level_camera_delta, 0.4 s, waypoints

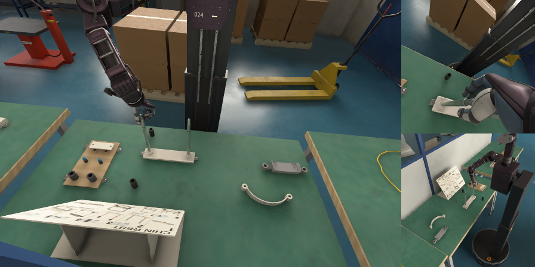R -206 507 532, -10 97 -23, 40 25 88, 22, tips 12 22 104, 20 56 106, 5 56 105, -8 34 56, -18 33 50. Base. Camera 741, 4 73 68, 100 -6 0

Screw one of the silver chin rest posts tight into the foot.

R499500500499387500499t500501500m500500500r500500500l500500500 B500501500
